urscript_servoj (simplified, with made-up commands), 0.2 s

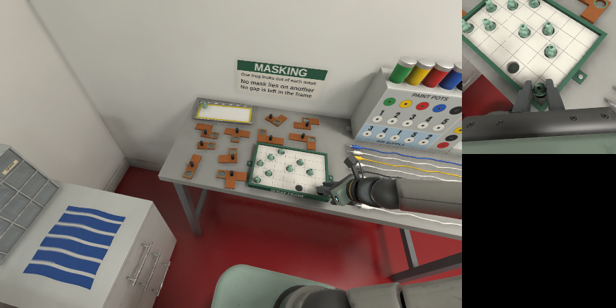R joints 75 44 55 138 34 4 68, 435 -56 47, 43 44 -79, 71 -71 0, 22. Torso joints 499. Camera 6 166 703, 60 13 -79, 22 -98 0
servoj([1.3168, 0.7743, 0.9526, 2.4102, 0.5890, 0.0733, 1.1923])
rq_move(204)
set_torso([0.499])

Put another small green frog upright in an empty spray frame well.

servoj([1.3138, 0.7737, 0.9498, 2.4097, 0.5892, 0.0714, 1.1925])
rq_move(218)
